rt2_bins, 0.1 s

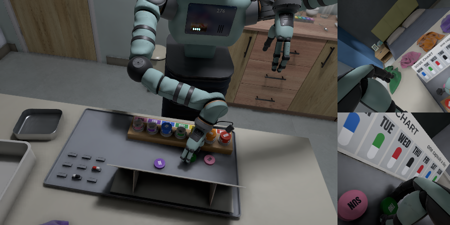R 544 -61 18, 0 0 -100, 73 -68 0, 34, tips 13 17 104, 18 63 105, 4 64 105. L 474 108 391, 0 0 -100, -100 0 0, 81, tips 13 10 103, 18 -89 104, 3 -90 105. Base. Camera 1042 -196 721, -71 5 -70, 0 100 7

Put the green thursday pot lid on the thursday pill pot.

0 128 128 128 128 128 128 194 128 128 128 129 127 128 128 127 128 128 128 128 128 128 128 0 128 128 128 128 128 128 128 128 128 128 128 128
